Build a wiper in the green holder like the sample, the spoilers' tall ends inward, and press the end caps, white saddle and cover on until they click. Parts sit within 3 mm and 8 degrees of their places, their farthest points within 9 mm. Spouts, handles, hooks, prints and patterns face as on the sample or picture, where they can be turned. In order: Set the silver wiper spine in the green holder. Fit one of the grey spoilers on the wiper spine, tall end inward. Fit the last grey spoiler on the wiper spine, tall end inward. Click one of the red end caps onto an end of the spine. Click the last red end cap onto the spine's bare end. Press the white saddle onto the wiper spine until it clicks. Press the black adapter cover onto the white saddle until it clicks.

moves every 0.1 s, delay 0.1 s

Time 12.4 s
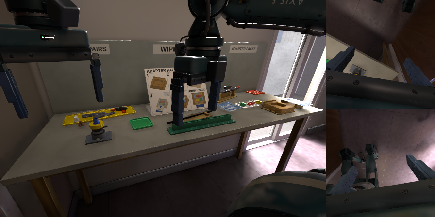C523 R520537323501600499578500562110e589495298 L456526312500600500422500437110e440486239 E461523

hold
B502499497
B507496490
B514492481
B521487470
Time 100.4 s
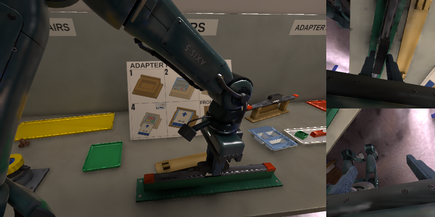C530 R596534254500600499591500459110e605492181 L533580312503600501489500599025e472482295 E524529

L499489500499500502500
L499481499499500503500
L500483500
L500491500
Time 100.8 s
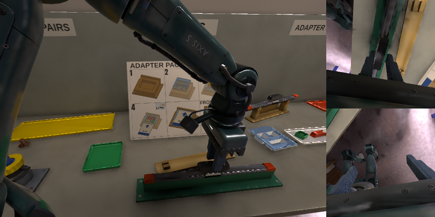C530 R596534254500600499591500459110e605492181 L533575312500600500489500599025e471481294 E524529

hold
hold
L500500500500500500475
hold
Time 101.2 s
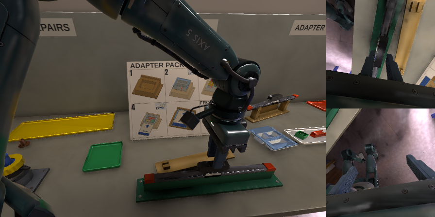C530 R596534254500600499591500459110e605492181 L533574312500600500489500599025e470481293 E524529

hold
hold
hold
hold
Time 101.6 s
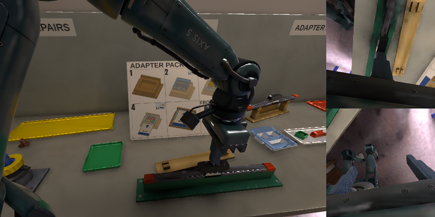C530 R596534254500600499591500459110e605492181 L533574312500600500489500599000e470481293 E524529

L500501500
L500503500
L500506500
L500509500
L500511500
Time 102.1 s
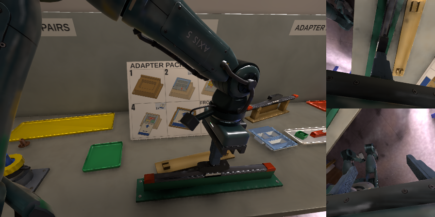C530 R596534254500600499591500459110e605492181 L533575312500600500489500599000e471481294 E524529

L500511499
L500514499
L500515499
hold
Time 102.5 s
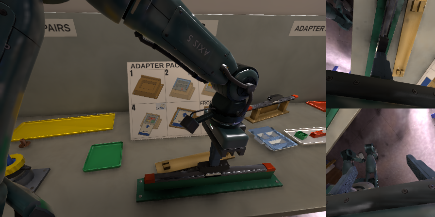C530 R596535254500600499591500459110e605492181 L533576312501600501489499599000e471481294 E524529

hold
L499517500
L499519500
L499520499
L500521499
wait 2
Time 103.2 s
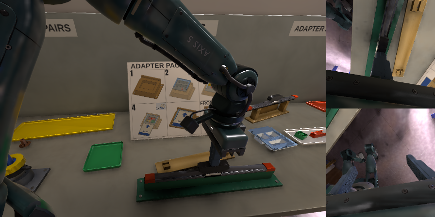C530 R596534254500600500591500459110e605492182 L533576313501600501489499599000e472482295 E524529

L500511499
L499500499499500501533
L500490500499500500500
L499480500
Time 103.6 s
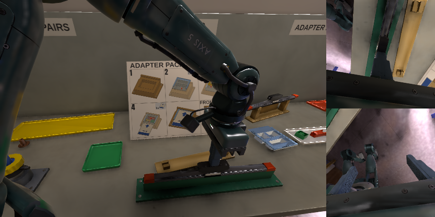C530 R596534254500600499591500459110e605492181 L533575312499600500489500599003e471481293 E524529

L493468501
L484463502
L470467503
L459475504
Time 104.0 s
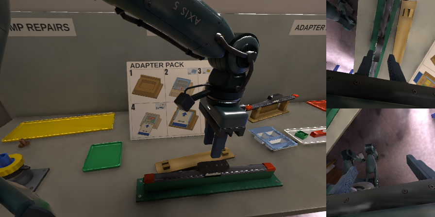C530 R596534254500600499591500459110e605492181 L528562313501600500489500599033e464478291 E524529

L453480505e450496499
L454483505e446505508
L463486504e453510512
L474491504e466511510
